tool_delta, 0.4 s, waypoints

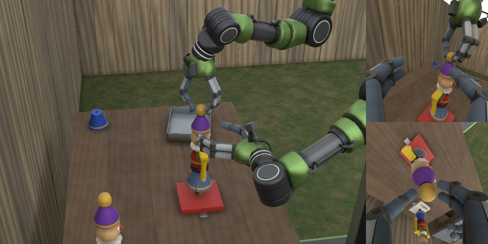R 51 663 1166, 6 97 -22, 91 -14 -39, 34, tips 0 -26 145, 12 25 146, -12 26 147. L 81 662 1031, -73 0 68, 68 0 73, 75, tips 0 47 146, 12 -45 147, -12 -45 147. Base. Camera 991, 0 52 85, 100 0 0

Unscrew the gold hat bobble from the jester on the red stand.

R500501500520485605492t500507499i500494499m500494499 L500500500500500500501t500500500i500500500m500500500 B500500500
